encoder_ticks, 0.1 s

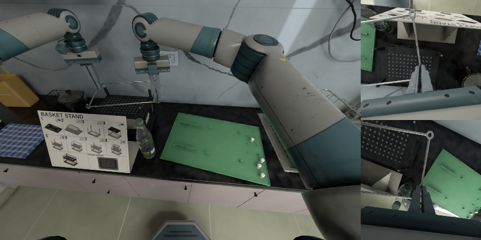R joints 100 -1 -86 70 97 -97 63, 638 113 1169, 0 0 -100, 15 -99 0, 5. L joints 106 45 -100 70 100 -95 -147, 712 417 1171, 0 0 -100, -15 99 0, 5. Torso joints 798. Base. Head 0 46. Camera 141 9 1524, 69 0 -72, 0 -100 1
3181,2037,1072,2840,3156,946,2763,5,3259,2557,906,2840,3189,965,373,5,798,0,0,2048,2047,2570

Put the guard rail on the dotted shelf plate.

3181,2042,1074,2848,3158,946,2761,0,3261,2559,906,2848,3189,966,383,0,798,2,7,2044,2046,2570
